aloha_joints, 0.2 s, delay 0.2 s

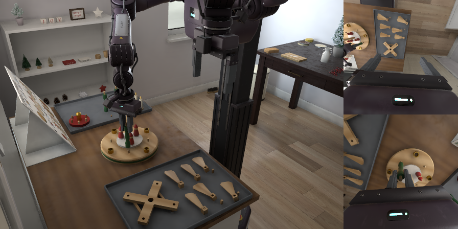R joints 80 -3 -109 61 -69 0 -55, 494 46 144, -1 0 -100, 51 -86 0, 19. L joints -8 133 7 111 -69 38 124, 414 399 454, 0 0 -100, 0 100 0, 110. Torso joints 909. Base. Camera 884 911 747, -49 -71 -50, -83 56 2
[-0.136, 2.326, 0.126, 1.935, -1.201, 0.665, 2.168, 1.00, 1.395, -0.050, -1.897, 1.067, -1.209, -0.002, -0.957, 0.17, 0.909, 0.000, 0.000, 0.000]

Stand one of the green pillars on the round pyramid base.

[-0.135, 2.325, 0.124, 1.935, -1.201, 0.665, 2.167, 1.00, 1.380, -0.058, -1.907, 1.048, -1.194, -0.006, -0.965, 0.00, 0.909, 0.000, 0.000, 0.000]
